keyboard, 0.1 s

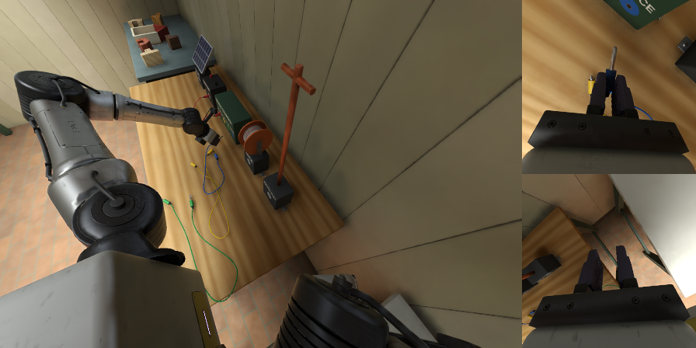R 135 342 -35, 48 88 1, 2 0 -100, 23. L -215 596 565, 24 92 31, 79 0 -61, 13. Base. Head 63 57. Camera 679, 0 84 54, 100 0 0

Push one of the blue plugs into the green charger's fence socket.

L> a1 f1 w6 e4 x13
